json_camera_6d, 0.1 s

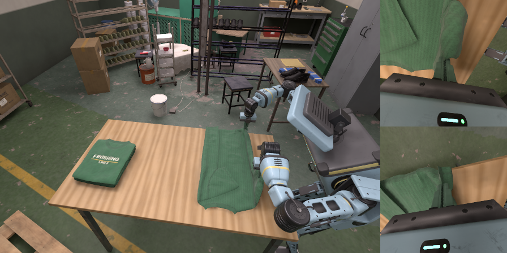R 411 8 1501, -1 76 65, 99 9 -10, 3. L 382 267 1093, 0 76 65, 99 8 -10, 3. Base. Camera 1045, 1 -76 -65
{"right": {"position": [0.411, 0.008, 1.501], "rotation": [0.140, -0.638, 0.757, 0.990, 0.095, -0.103], "gripper": 0.003}, "left": {"position": [0.382, 0.267, 1.093], "rotation": [0.128, -0.640, 0.758, 0.992, 0.080, -0.100], "gripper": 0.003}, "base": [0.000, 0.000, 0.000]}

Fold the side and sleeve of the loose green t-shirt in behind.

{"right": {"position": [0.400, 0.005, 1.499], "rotation": [0.140, -0.638, 0.757, 0.990, 0.092, -0.105], "gripper": 0.003}, "left": {"position": [0.355, 0.258, 1.091], "rotation": [0.129, -0.640, 0.758, 0.992, 0.082, -0.099], "gripper": 0.000}, "base": [0.000, 0.000, 0.000]}
